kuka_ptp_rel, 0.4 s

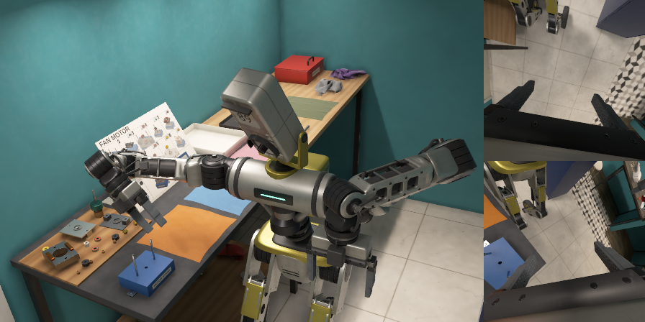R joints 93 75 -62 109 -45 93 -116, 346 -234 257, -5 65 -76, 33 73 61, 110. L joints -16 134 36 107 134 -89 36, 364 269 265, 0 0 -100, 0 100 0, 110. Torso joints 358. Base. Camera 1102 480 970, -76 -44 -47, -47 88 -7

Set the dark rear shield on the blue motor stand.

R: PTP_REL {A1 -10.96, A2 16.87, A3 4.43, A4 3.40, A5 -3.85, A6 -1.50, A7 -3.96}
